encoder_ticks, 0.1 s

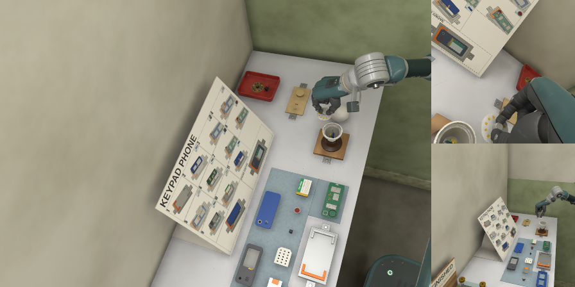R joints 117 79 -87 118 -93 83 -145, 467 -291 125, 2 1 -100, 100 7 2, 0, tips 15 35 124, 16 57 126, 7 45 63, -10 42 56, -22 42 51. Torso joints 465. Base. Camera 249 381 1148, 39 -38 -84, -87 -45 -20
3384,2949,1059,3390,988,2988,404,0,15,35,124,16,57,126,7,45,63,-10,42,56,-22,42,51,465,0,0,2048

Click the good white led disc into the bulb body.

3385,2964,1085,3469,1012,3004,453,0,16,49,119,18,43,121,7,45,63,-10,42,57,-22,42,50,465,0,0,2048
